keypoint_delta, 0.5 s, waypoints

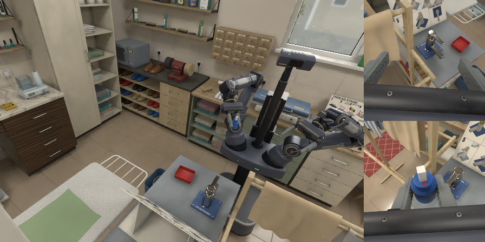R 330 586 826, 17 57 -81, -98 -1 -21, 34. L 569 565 690, -80 53 -29, -34 0 94, 110. Base. Camera 993, 5 58 81, 100 -9 0

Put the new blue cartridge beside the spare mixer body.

R510678445495515518563514523 L499500500 B500500500
